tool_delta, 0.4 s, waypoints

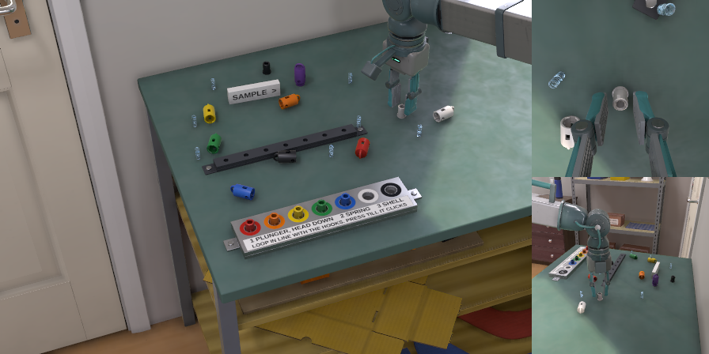R 207 1024 1331, 0 100 1, -70 0 71, 25. Base. Camera 1059, -3 67 74, 100 5 0

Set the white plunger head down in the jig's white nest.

R500501507500500500500 B500500500
